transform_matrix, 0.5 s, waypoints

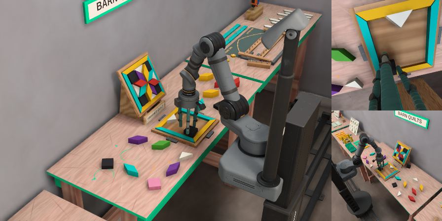R 466 -137 57, 0 0 -100, 51 -86 0, 62. Base. Camera -412 1478 1377, 44 -71 -55, -85 -53 0
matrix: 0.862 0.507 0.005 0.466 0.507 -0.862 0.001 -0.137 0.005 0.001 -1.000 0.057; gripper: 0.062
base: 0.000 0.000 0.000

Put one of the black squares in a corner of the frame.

matrix: 0.862 0.508 0.005 0.467 0.508 -0.862 0.002 -0.138 0.005 0.001 -1.000 0.052; gripper: 0.056
